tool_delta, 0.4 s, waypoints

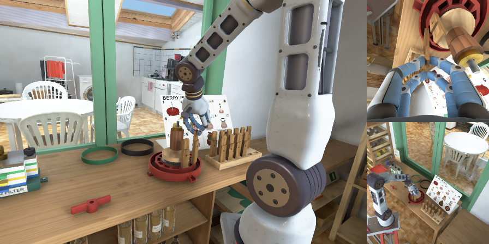R 75 245 771, 20 90 38, -88 0 47, 4, tips 19 -11 146, 18 9 146, -18 4 146, -18 -7 146. Camera 437, 2 28 96, 100 -7 0

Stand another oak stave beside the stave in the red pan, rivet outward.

R502504499499500499496t500512494i500482491m500483491r500516492
